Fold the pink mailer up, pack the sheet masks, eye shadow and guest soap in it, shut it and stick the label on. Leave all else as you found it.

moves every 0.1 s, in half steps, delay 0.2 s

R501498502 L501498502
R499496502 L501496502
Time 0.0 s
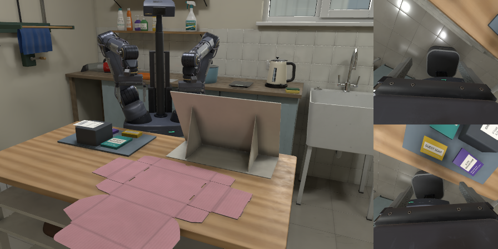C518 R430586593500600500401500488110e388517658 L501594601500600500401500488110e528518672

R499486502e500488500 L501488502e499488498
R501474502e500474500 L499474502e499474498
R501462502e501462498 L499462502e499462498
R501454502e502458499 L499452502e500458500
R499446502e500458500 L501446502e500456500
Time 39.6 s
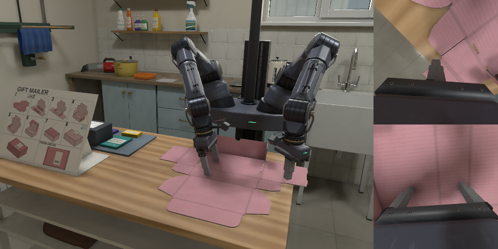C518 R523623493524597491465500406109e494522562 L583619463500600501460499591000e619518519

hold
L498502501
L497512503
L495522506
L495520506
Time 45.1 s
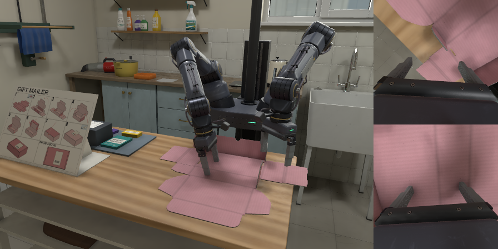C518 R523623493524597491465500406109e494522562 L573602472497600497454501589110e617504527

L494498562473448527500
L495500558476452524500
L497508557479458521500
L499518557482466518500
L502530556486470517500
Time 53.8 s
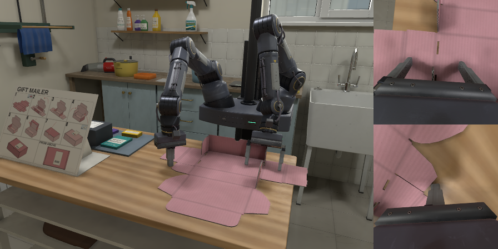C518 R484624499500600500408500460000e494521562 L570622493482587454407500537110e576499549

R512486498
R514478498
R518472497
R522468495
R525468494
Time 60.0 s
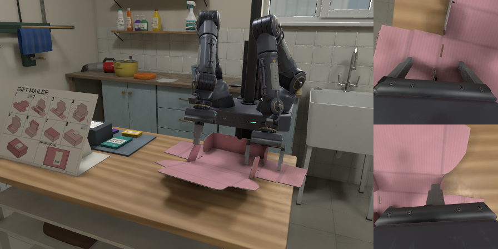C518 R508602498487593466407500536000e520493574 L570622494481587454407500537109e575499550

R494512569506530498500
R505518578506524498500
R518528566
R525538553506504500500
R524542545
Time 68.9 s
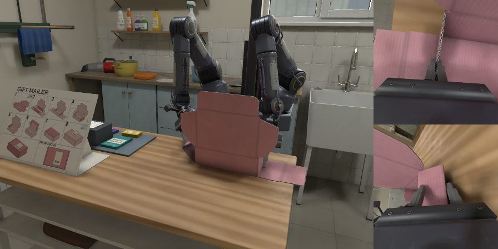C518 R504607521523550417441575529051e496497578 L570622494480586453407499537003e574499550

R534506481533500565500e689490503
R526512477536500569500e728528499
R516506478527500553500e686542506
R510498486512500526500e592526507
Re513504502
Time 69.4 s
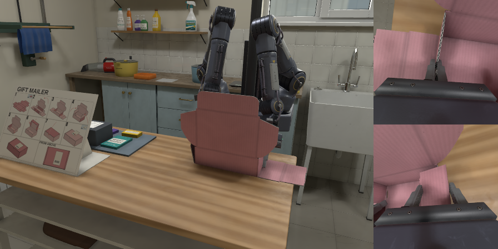C518 R515607514480576438411512544063e543491579 L570622494481586453407499537003e574499550

Re483494499
R499500502e478494496
R499510502501500502491e478500490
R497526503
R495538506500500500479
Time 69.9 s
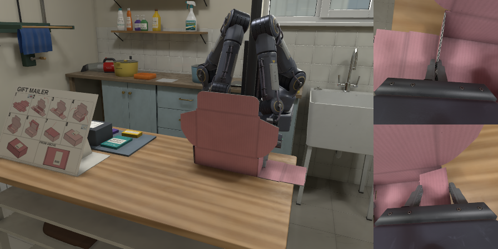C518 R517606512472577442410500544062e551493580 L570622494481586453407499537003e574499551

R492538507
R483534512502500499473
R478528511
R482518510500500500465
R488510508
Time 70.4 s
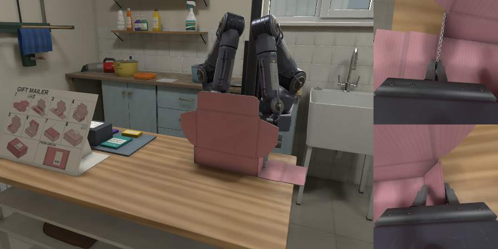C518 R515614513472577442410500544035e544497573 L570622494480586453407499537003e574499551

R490504507
R495502504501502502500
R499500502
hold
hold
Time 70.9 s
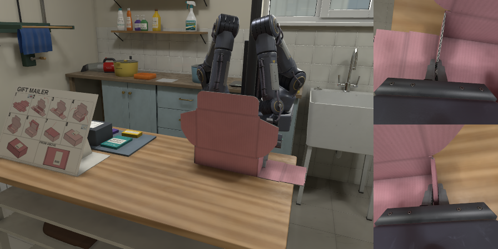C518 R512617515473577442410501543010e539498571 L570622494480586453407499537003e574499550

hold
hold
hold
hold
hold
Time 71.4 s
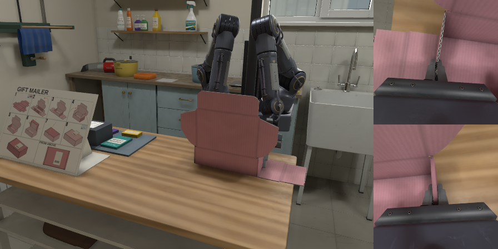C518 R512617515473577442410500543009e539498571 L570622494480586453407499538003e574499550

hold
hold
R501512496
R501524491
R501526491
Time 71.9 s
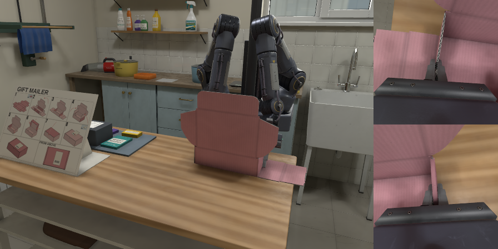C518 R512617515473577442410500543009e540498571 L570622494480586453407499538003e574499550

hold
Re491518484
Re468514483
Re457514484
Re451516484
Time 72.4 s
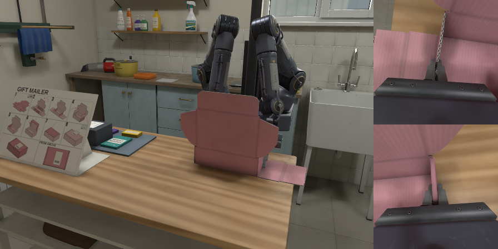C518 R512617515472576442410500543009e538498570 L570622494480586453407499538003e574500550

R501522491500504500525e451518484
R501524491e469520482
R501526491e492522481
R501528491e502522480
R502530493503502503500e514524479
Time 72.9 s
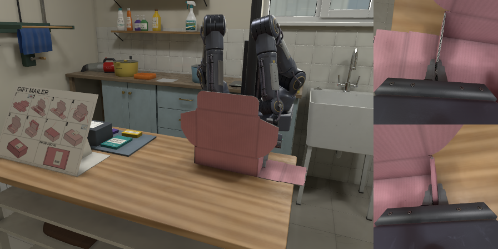C518 R512617515472576442410500543009e525498570 L570622494480586453407499538003e574500550

R493524496508500520500
R487522498511498534500
R488520495507498529500
hold
hold
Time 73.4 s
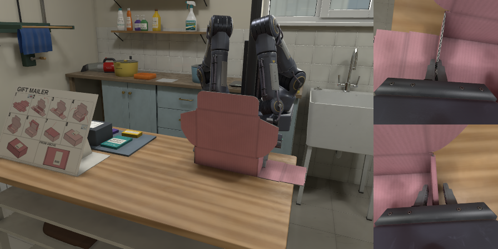C518 R511619515466578447409488541034e535499569 L570622494480586453407499537003e574500550

hold
L504508501
L505498496499498498527
L505496494
hold
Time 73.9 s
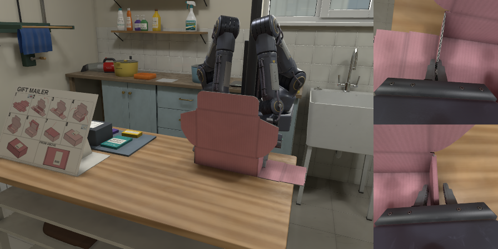C518 R511619515464578449410484540034e539499570 L570622494480586453407499537003e574500550

hold
hold
L500500500498498501500
L501492504
L506454521496500501500
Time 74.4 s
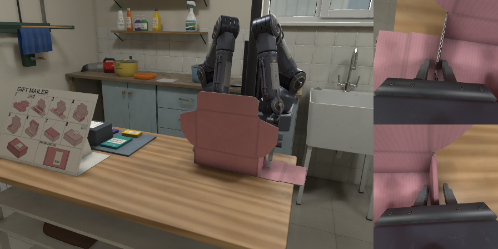C518 R511619515464578449410484540034e539499570 L570622494481586452407500537030e575499550

L516414533494500500500
L536416514492500500500e546436555
L558442478492500500500e552462513
L582480446492498500500e552492463
L597510428489498499500e547518429
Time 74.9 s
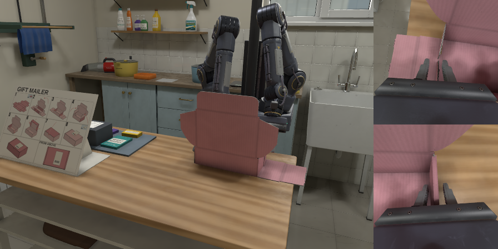C518 R511619515464578448410484540034e539499570 L574608498481583448407501536030e581488560

L599536428489500499500e532544413
L602550429490500501500e523562405
L597556433492500500500e524570407
L588552440492500500500e531568417
L557534462
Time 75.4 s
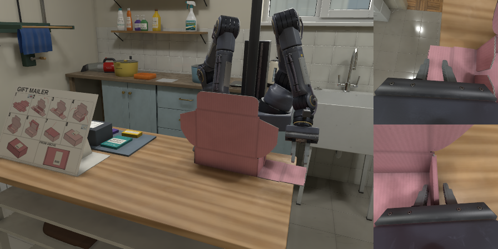C518 R511619515464578449410484540034e539499570 L598611481481579441407504536030e592494543

L521512485
hold
hold
L498500501
hold
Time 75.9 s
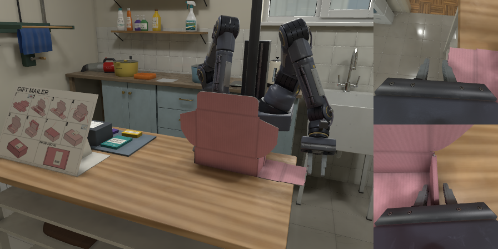C518 R511619515464578449410484540034e539499570 L611618473480576439407505536030e597503532

hold
L496502499
hold
L498500499
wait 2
R494526494495502510500
R492532494
R492532494495504510500
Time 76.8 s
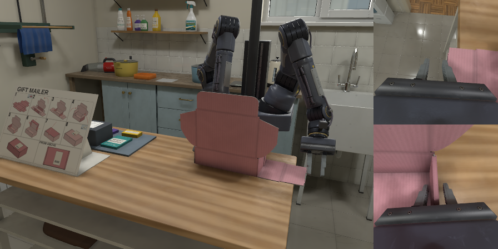C518 R511619515464578449410484540034e539499570 L610619473480576438407505536030e596504532

R494530494494504508500
R494524494492502507500
R495520491491502505500 L498500499
R493518492
hold
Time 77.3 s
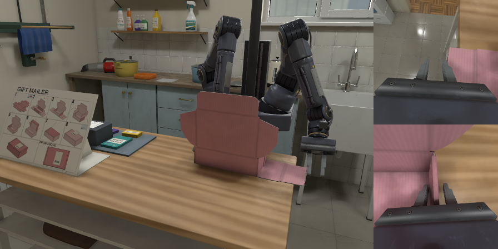C518 R511619516464578450410483539034e540499570 L611619473480576438407505536030e596504532

hold
R494520494
R496518493491504505495
R501510491486504490500
R509498487480502475500
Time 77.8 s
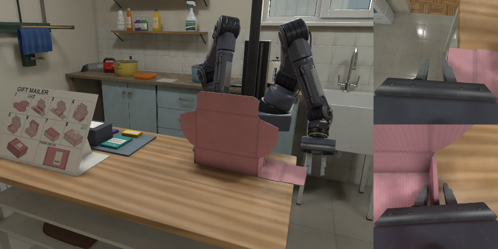C518 R511619515464578449410484540034e540499570 L610619473480576438407505536030e596503532

R505496488482502481500
R500498494489502493495
hold
R501502502496500501495
hold
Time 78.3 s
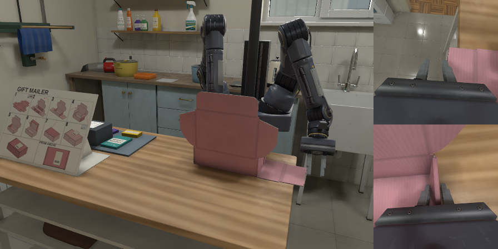C518 R512618513473577443409500542025e526497570 L610619473481577439407505536030e596503532

R497504503498500501495
hold
R499504502499500502495
hold
R501504502498500501495
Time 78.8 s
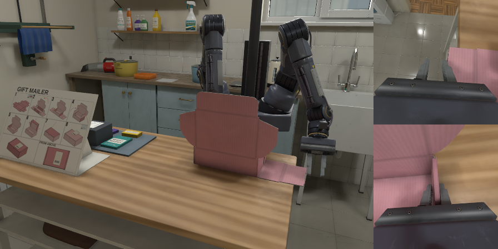C518 R512618513474577442409500542017e525497570 L610619473481576439407505536030e596503532

hold
R501504502498500501497
R501502502499500502495
R501500498499500502495
R501498496499498502495
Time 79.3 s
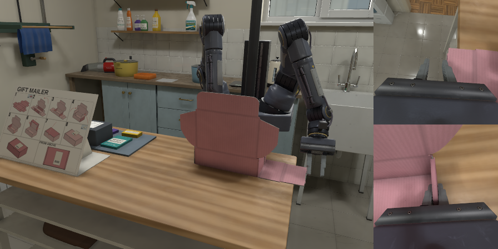C518 R512618513474577442409500542010e524497570 L610619473481576439407505536030e596503532

R499498496
hold
hold
hold
hold
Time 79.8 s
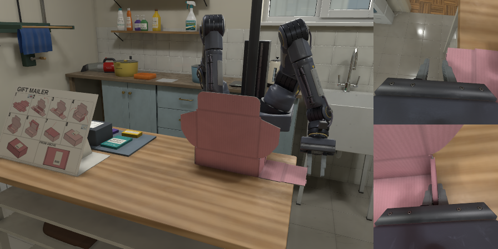C518 R512617513474577441409500541009e525497570 L610619473481576439407505536030e596503532

hold
hold
R497500503
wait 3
R499510502496500501500
R498518501493500504500
R498526501491500505500
R499530502490500503500
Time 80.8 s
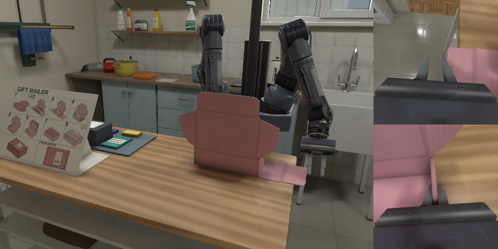C518 R512618513474576441409500541009e524498570 L610619473481576439407505536030e596503532

R499532502
hold
R499532502495500504500
hold
hold
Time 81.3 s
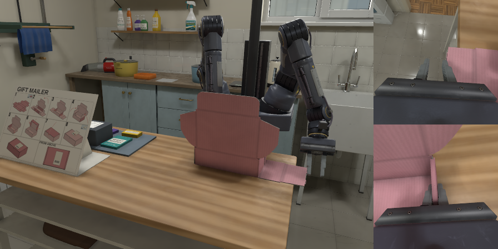C518 R512618512473575439409500541009e523499569 L610619473480576439407505536030e596504532

hold
hold
hold
hold
hold
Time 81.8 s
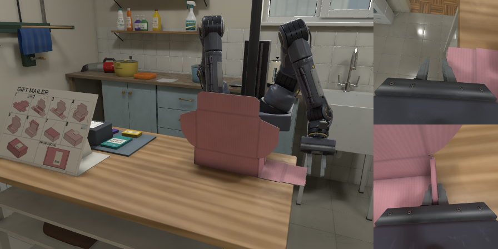C518 R512618512473575439409500541009e523499569 L610619473480576439407505536030e596504532

hold
hold
hold
R499530502495500504525
hold
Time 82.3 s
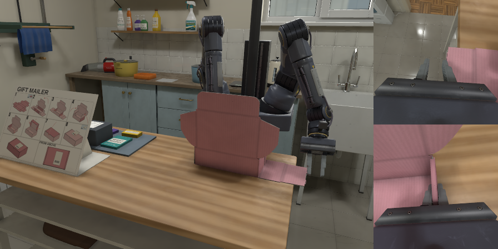C518 R512618512473575439409500541009e524499569 L610619473480576439407505536030e596504532

hold
hold
hold
hold
hold
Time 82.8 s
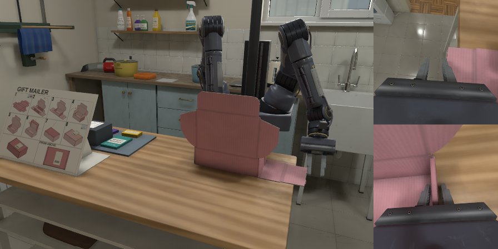C518 R512618513473576440409500541032e524499569 L610619473481576439407505536030e596504532

R494528502499500511500
R490530501507500517500
R487528500508500525500
R485526498504500528500
R487522498501500523500
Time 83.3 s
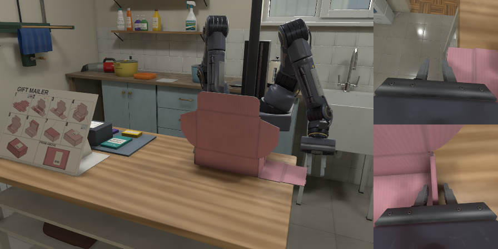C518 R512619513471579446409494540034e528499569 L610619473481576438407505536030e596504532

R491516497
hold
R494516494
hold
hold
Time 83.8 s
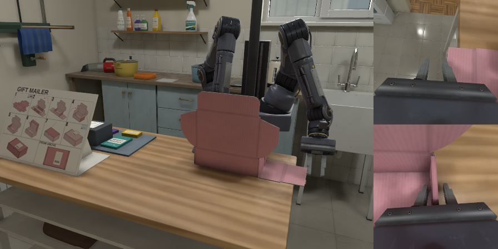C518 R511619514464578449409484539034e540500569 L610619473480576439407505536030e596504532

L501532504501506504500
L502560506505512509500
L496548507
L484514509501504504500
L482482510e490486514
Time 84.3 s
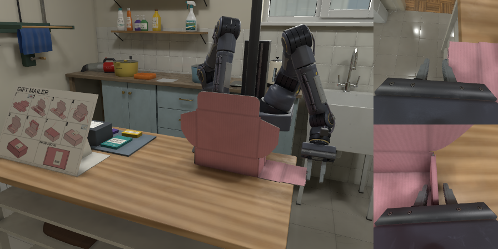C518 R511619514464578449409483539034e540500569 L611625473476577441408502539030e598509527

L487466506501500502500
L479462506505500511500
L473466508509500522500
L466472512514502531500
L457476515516502537506
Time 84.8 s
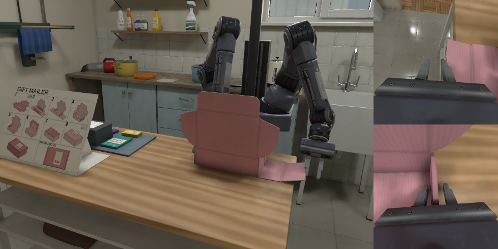C518 R511619514464578449409483539034e540500569 L608621475471577443408495540028e600505529

L448482520517502541500e543494497
L438486523517502543518e529504493
L432496525519502540500
L429504522519502540525
R494518495 L431504519521502548500
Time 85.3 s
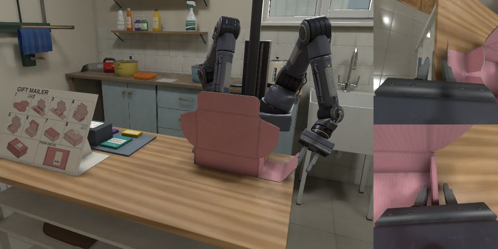C518 R511619514464578448409483539034e540500569 L599614479445569453417459537035e614500530

L443494513523500556500
R494516495494502506500 L454490512526500557500
L455490512523500554497e524554468
R494518495 L463482509514500533500e508526485
L473474508502500508500
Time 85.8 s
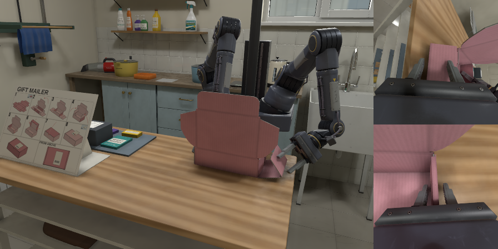C518 R510619514463578449410483539034e540500569 L584614483418546466445420524053e622510523

L470466511490500482500
L463468516483500464503
L454472520477500446500
L450480522472500437509e423414582
L449488524471500432500e402428589
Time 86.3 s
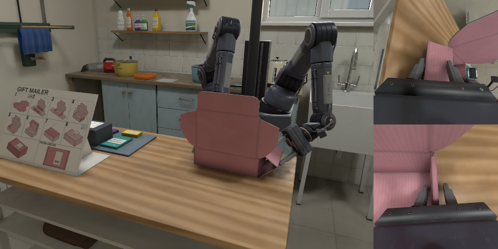C518 R510619514463578449409483539034e540500569 L577608485419547465443422525051e619505527

L452496521470500428500e390448590
L456506513468500424500e364474594
L463516503469500426492e336506600
L479524498481500451500e370528567
L494534495491500478481e425536521
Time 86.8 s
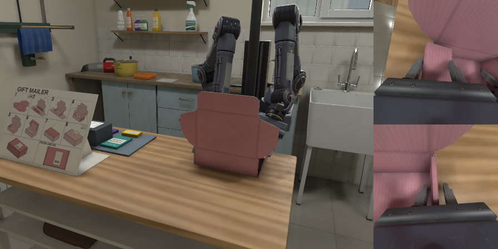C518 R510619514463578449410483539034e540500569 L564606490462575446410483540061e593489549

L511538495e465534488
L515538495499500498485e481530479
L517532493e492526473
L519528492500500500490e498522473
L517516493500500500466e501512483
